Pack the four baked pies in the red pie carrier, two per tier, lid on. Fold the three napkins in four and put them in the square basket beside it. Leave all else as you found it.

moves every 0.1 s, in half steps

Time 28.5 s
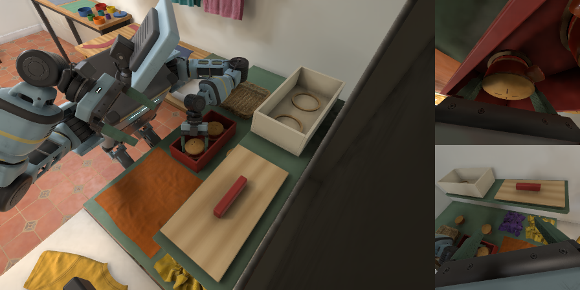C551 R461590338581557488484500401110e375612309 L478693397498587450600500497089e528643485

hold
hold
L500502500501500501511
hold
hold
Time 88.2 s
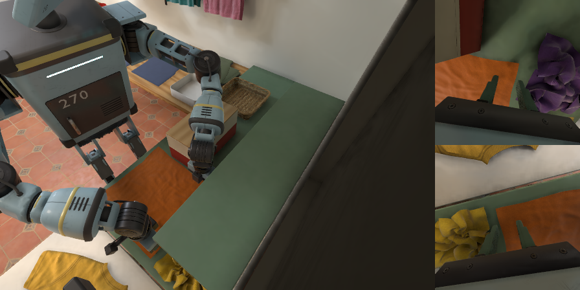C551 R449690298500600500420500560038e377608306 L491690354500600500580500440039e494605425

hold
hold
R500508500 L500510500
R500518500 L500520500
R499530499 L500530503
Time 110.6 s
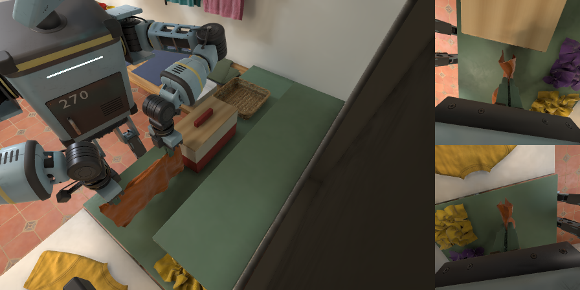C551 R425658320500600500420500560003e354587294 L460658367500600500580500440002e497585433

hold
hold
hold
hold
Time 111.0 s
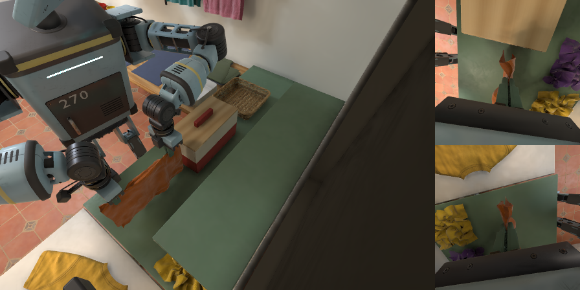C551 R425658320500600500420500560003e354587294 L460658367500600500580500440002e497585433

hold
hold
R506500495 L507500496
R515498489 L515498489
R525498483 L523498481
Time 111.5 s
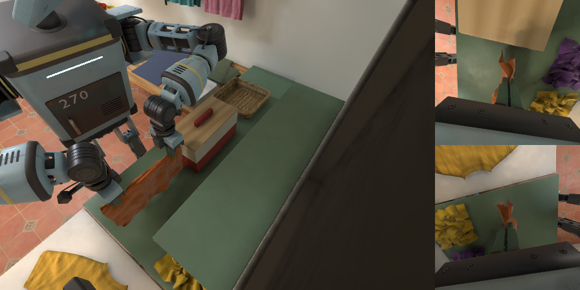C551 R426658319500600500420500560003e355587294 L462658366500600500580500440002e497585432

R531498477 L529498479
R531502477 L531502477499500499500e496496493
R525508483499500499500 L526508481
R510518493496500496500 L510518493497500494500
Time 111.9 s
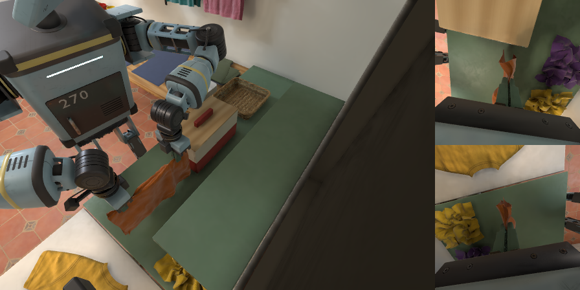C551 R432658314501600500420501560003e359588296 L468658361500600500580500440002e497585431

R493528504495500494500 L494528505496500493500
R483530511495500491500 L484530512493500493500
R478528515495500491500 L478528515493500493500
R475528517493500493500 L474528519496500493500
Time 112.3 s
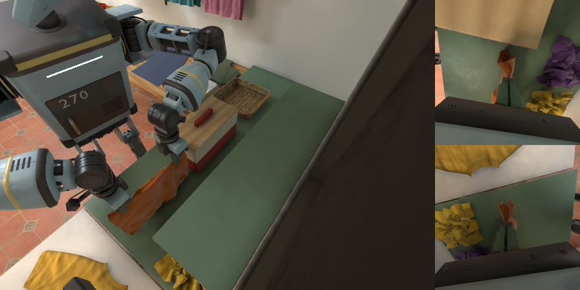C551 R430664316506600496420507560003e355591294 L465664363506600495580493440002e497588431

R475526520493500493500 L472526520496500493500
R472526520496500493500e480504493 L472526520493500493500
R472526520495500491500 L472526520493500493500
R472526520493500493500 L474526521495500491500
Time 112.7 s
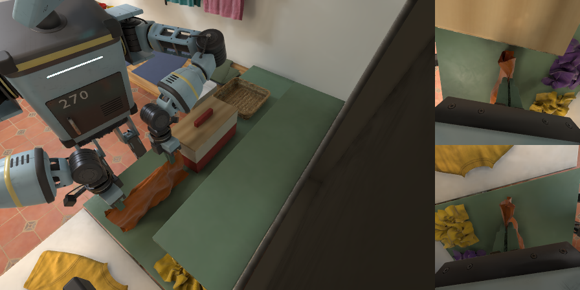C551 R424670321512599491421515559003e351592293 L459670368511599491579486441002e497590431

R472526520493502493500 L474524521495500491500
R474526519495500491500 L472526520495500491500
R472524520495500491500 L474526519495500491500
R472524520495500491500 L474526519495500491500
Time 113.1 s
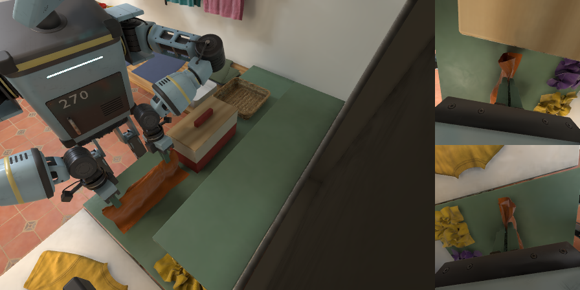C551 R418676325518597487422522559003e348596292 L453676372518598487578478441002e496593428

R474526519495500494500 L472526520493500493500e491514484
R475526517495500494500 L475526520493500493500
R477526516495500491500 L478526517496500493500
R475528517496500493500 L478528517496500493500
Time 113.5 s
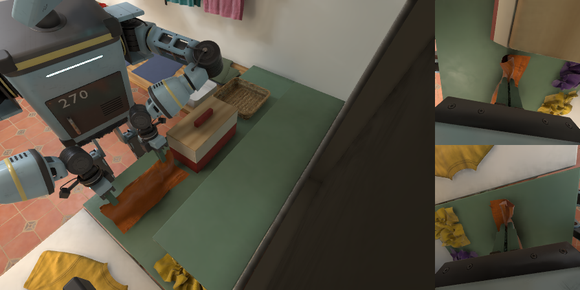C551 R412681330524596483423529557003e345600292 L448682377523596483576471442002e494597425

R477524516495500494500 L477524516496500493500
R477524516495500494500 L475524517495500494500
R478526517493502493500 L478526517493500493500
R478526517495502491500 L478526517495500491500
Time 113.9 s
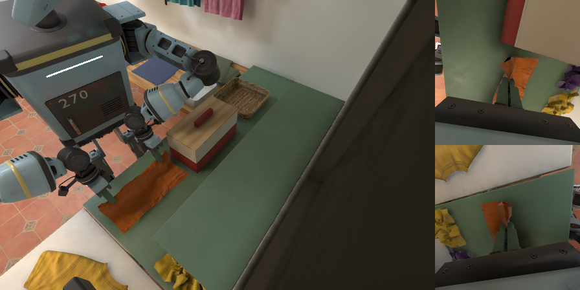C551 R407687333528593479425535556003e343606293 L443687380528594478575465444002e491604421

R477526516496500493500 L478524517496500493500
R478524515496500496500e497522503 L477524516496500496500
R480522513496500496500e500520503 L479524516496500496500
R482520513 L482520513
